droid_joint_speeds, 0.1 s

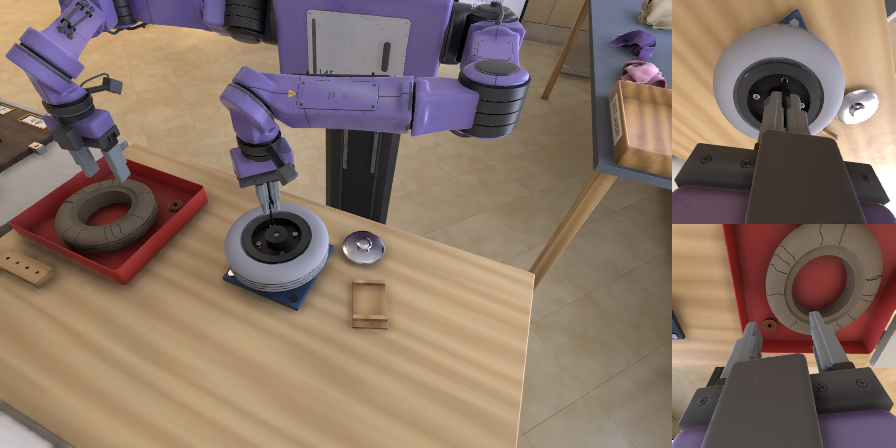R joints 126 86 58 112 -49 -114 62, 430 -420 171, 0 0 -100, 0 -100 0, 56. L joints 95 3 87 88 -52 -105 -26, 420 -100 146, 0 0 -100, -59 81 0, 8. Torso joints 712. Base. Camera 888 120 637, -67 -13 -73, -21 98 2

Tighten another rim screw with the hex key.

[0.01, 0.00, 0.00, 0.00, 0.01, -0.02, 0.01, 0.40, -0.31, -0.04, 0.30, -0.05, -0.10, -0.38, -1.89, 1.00, -0.004, 0.000, 0.000, 0.00]
